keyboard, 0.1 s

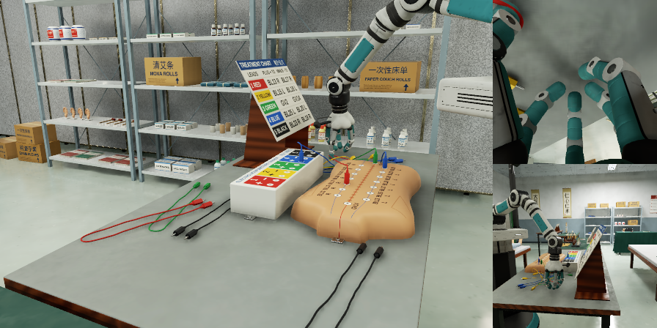R 368 366 1527, 12 98 16, 58 -20 79, 71, tips 0 -90 144, 20 -7 146, 12 17 147, -12 17 147, -19 -6 147. Base. Camera 395, 0 27 96, 100 1 0

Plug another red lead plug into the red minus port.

> a1 w8 x7 thumb 0 5 1
